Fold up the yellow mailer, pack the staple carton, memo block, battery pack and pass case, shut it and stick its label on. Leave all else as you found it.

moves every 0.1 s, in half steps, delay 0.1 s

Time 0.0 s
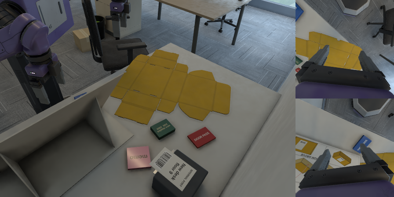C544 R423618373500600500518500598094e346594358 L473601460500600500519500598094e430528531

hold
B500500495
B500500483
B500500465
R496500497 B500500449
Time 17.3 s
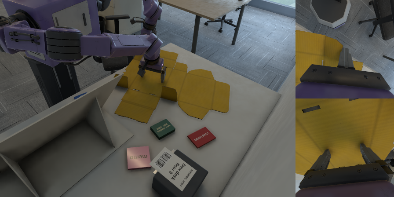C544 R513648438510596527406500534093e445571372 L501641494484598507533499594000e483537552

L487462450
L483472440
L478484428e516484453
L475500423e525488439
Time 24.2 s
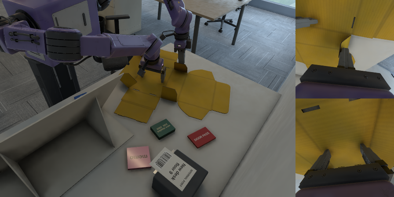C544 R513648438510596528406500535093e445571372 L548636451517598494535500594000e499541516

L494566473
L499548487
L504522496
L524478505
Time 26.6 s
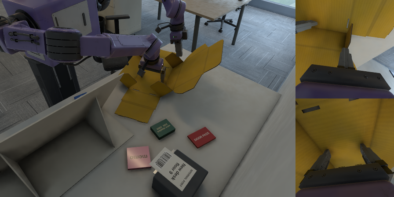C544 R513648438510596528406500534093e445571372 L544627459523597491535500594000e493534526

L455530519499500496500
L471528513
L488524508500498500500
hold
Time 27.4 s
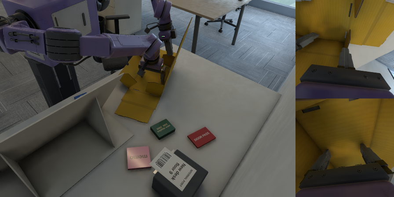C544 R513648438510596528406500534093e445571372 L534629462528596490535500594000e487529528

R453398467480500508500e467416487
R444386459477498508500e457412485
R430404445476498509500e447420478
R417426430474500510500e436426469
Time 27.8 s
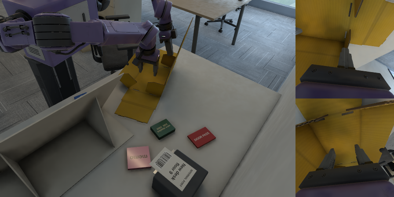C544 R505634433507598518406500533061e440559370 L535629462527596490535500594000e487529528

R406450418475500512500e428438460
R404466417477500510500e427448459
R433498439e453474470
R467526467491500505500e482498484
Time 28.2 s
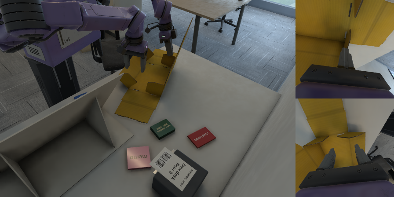C544 R490624420502600504405501533061e428548364 L535629462527596490535500594000e487529528

R495540488
R509534495
R524518491
R542504486
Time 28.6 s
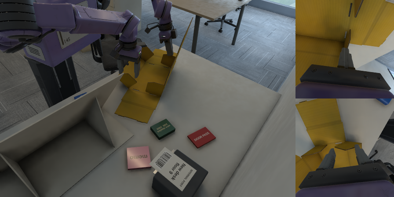C544 R485628416500600500405500533061e427548362 L535629462527596490534500594000e487529528

R555502480
R562508479
R563518477e529526511
R560524480e529530511
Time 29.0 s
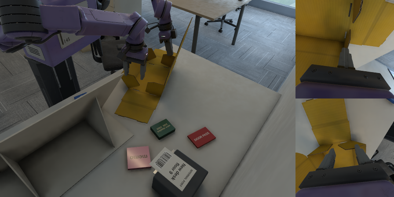C544 R491628414500600500405500532061e430550364 L534629462528596490535500594000e487529528

R550530484e525530507
R537530487 L507512499
R523526492 L507494499e502504509
R512520495 L507476499
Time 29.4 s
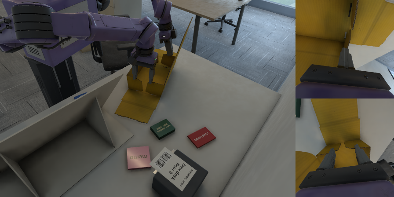C544 R501630411499600500405499532060e434554366 L534629462527596490535500594000e487529528

R509520495 L506476497
L506484497
hold
hold
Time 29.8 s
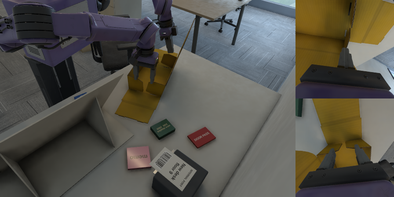C544 R502630411501600500405501533060e434554366 L535625463528596490535500594000e486529530

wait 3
L506504497
L510506496
hold
hold
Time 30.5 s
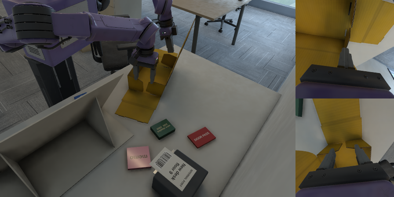C544 R502630411502600500405502533060e434554366 L535625462528596490534500594000e486529530

L506504497
hold
hold
R502522496501502504483 L488508546504500507540
R500524497 L472512594505500514540
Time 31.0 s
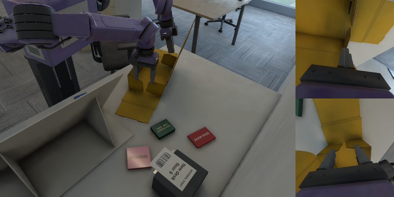C544 R502630411502600500405502533058e434554366 L535626462527596490534500594000e486529530

L465516633508498520540e468522616
L471522643508498523516
R500516500500500503500 L498532640508498523500
L523542634509498524500e493550578
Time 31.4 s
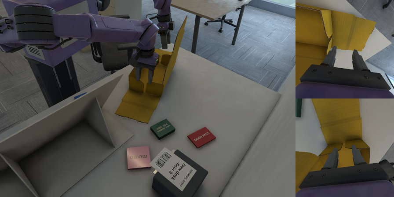C544 R502631411501600500406501533043e435555365 L531627481519598493534500594050e482532546

L544550631510498523500e507554558
L554558624509498522500e518554543
L550580601508500517500e530554524
L537598575507500513500e539554510
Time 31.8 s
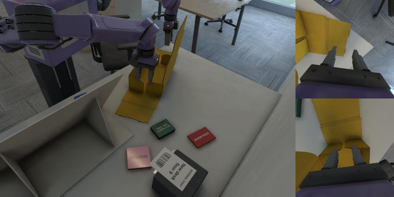C544 R502631411500600500406500533043e435555366 L537636506504600497533501595050e481541559

L521588543e534544501
L512558519e523526498
L503528497e513508493
L498508486e507498490
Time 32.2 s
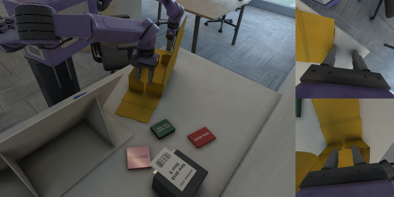C544 R502631411500600500406500533043e435555366 L540649514500600499533501595050e487549560

L496500484e502496493
L498492489e497494497
L499478490e493492501
L499466487e489486502
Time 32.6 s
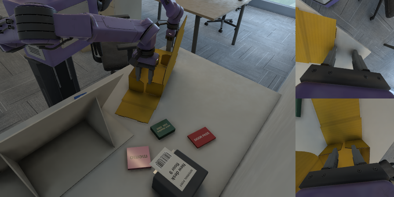C544 R502631411500600500406500533043e435555366 L540649512500600500532500595049e488549559

L497456481e486482499
L494450473e485478495
L492448464e486476491
L488450457e489476488
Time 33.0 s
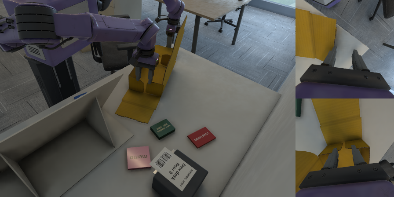C544 R502631411500600500406500533043e435555366 L539641511500600500533500595049e485545558

L485458451e494476484
L485468448e498480480
L483494440e511486471
L480522434e523496466
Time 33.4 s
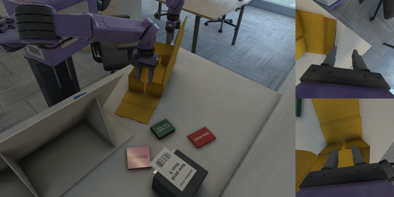C544 R502631411500600500406500533043e435555366 L537633504500600500532500595049e484541556

L481546438488500505500
L485548451476500509500
L489512461464500511500
L489474464461500514500
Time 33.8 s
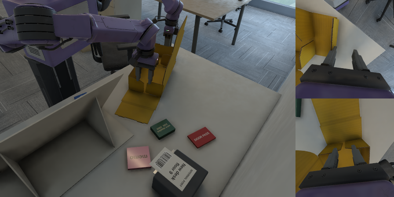C544 R502631411501600500406500533043e435555366 L534638494497600492532509594049e488542553

L484454450466500513500
L481446438471500510500e492520527
L478456428476500509500
L478468425477500508500
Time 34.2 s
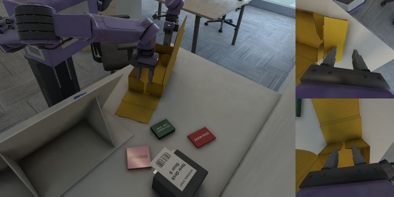C544 R502631411500600500406500533043e435555366 L531631486491596473531529591050e486548560

L478490423478500509500
L479508424481500506500
L479518427487500504500
L479518433494500500500
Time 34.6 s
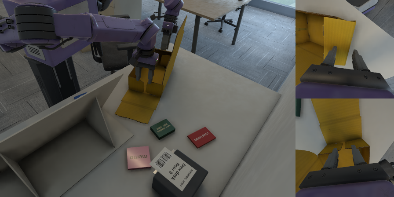C544 R502631411500600500406500533043e435555366 L527630473487591462530540587050e488549558

L481516441505496490500e515472454
L484516450512492478500e501446439
L490524466521490461500e482416416
L494532481528490450500e461390375
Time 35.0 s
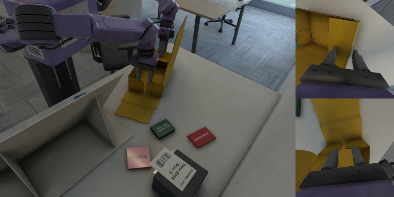C544 R502631411500600500406500533043e435555366 L524632464495593464530536588050e491544550

L500540494531490445500e442382339
L503542503526492443500e422392306
L510540507521494448500e404418287
L505538517513498461500e398452295
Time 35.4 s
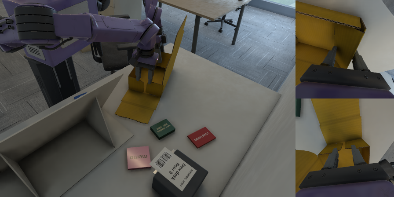C544 R502631411500600500406500533042e435555366 L523638462528594480532511594050e483526526

L500538527512500475500e442486369
L500532524506500483500e492506450
L505520514502500487500e518508499
L508510506499500493500
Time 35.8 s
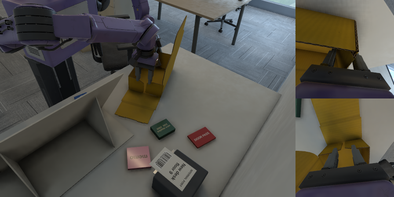C544 R502631411500600500406500533042e435555366 L523643465542590485532501595050e472520501

L507504502
hold
hold
L507504502501500499460
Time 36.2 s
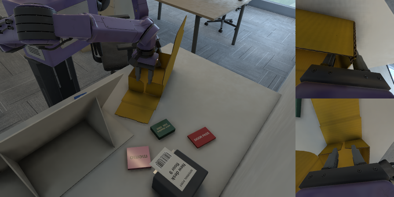C544 R502631411500600500406500533042e435555366 L523644465544588484532501595050e473521501

L507504502501500499460
L508502503501500499460
L507502502501500499483
hold
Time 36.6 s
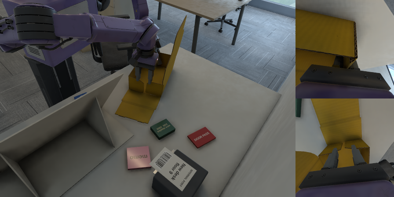C544 R502631411500600500406500533043e435555366 L523645466544589485532501595014e473521501

hold
hold
L507508499503500497507
L507514499507500496500
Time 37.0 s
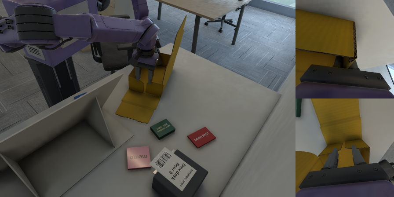C544 R502631411500600500406500533043e435555366 L523645466544589485532500595013e473521500

L508522500
L508530500509500495500
L508534503510500496507
L508536503
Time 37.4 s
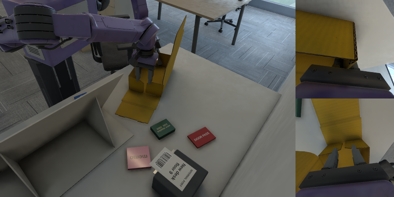C544 R502631411501600500406501533042e435555366 L523645466544589487532497595014e473521498

L510532502506502495507
hold
hold
hold
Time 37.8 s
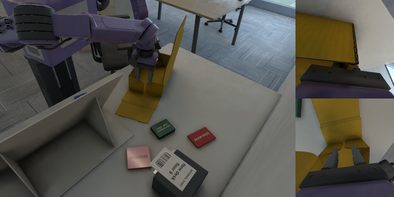C544 R502631411501600500406501533042e435555366 L523646466544589489532496595015e472522495

hold
R507504499 L507504499500500500490
hold
R507504499500500500500
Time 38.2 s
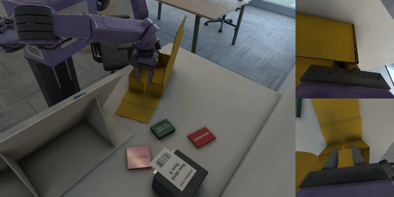C544 R502631411500600500406500533042e435555366 L523646466543590489532496595014e471522494

hold
hold
hold
Re502528485
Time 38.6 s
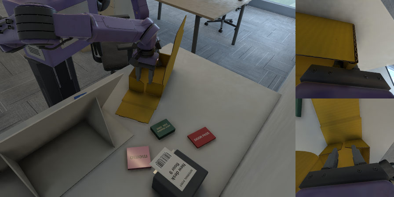C544 R502631411501600500406501533043e435555366 L523646466542590488532498595013e471522495

Re505552473
Re504570466
Re505576471
R501500499500500500506e504568478
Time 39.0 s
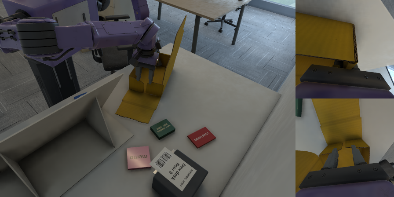C544 R502631411501600500406501533043e435561363 L523646466541590488532498595013e472521495

R501482499e502540487 L507502499500500492500
R499468493501508501500 L508498500498502489500
R492474486501534501500 L512498510498502489500
R484494477500560500500 L519500526
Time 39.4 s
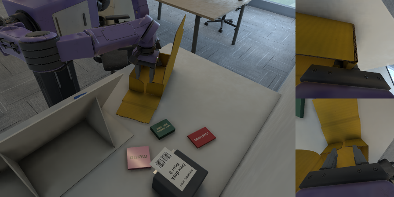C544 R502628410501600500406501535049e435569360 L523646466543589487532498595013e473521497

R482512468500576500500e475478482 L529500555
R484518465500580500500e475484482 L535500582
R487522466501582501500e481490485 L541500604
R493524466500582503500e482486489 L541500612
